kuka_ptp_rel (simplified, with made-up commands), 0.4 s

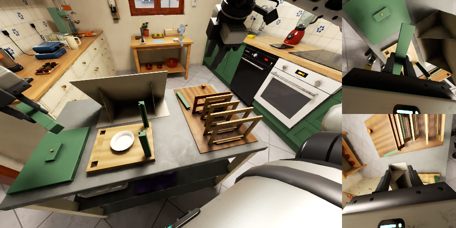R joints 137 71 -108 117 -84 96 -30, 407 -332 364, 36 -11 -93, -89 27 -38, 46. L joints 92 49 -76 97 -89 92 83, 494 212 269, 17 -15 -97, 55 -80 22, 23. Torso joints 471. Base. Head -26 45. Camera 113 -36 506, 63 -31 -71, -44 -90 0

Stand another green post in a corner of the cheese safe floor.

L: PTP_REL {A1 -7.96, A2 8.87, A3 5.86, A4 4.96, A5 4.81, A6 -15.50, A7 -25.95}
L: GRIP(0.0)
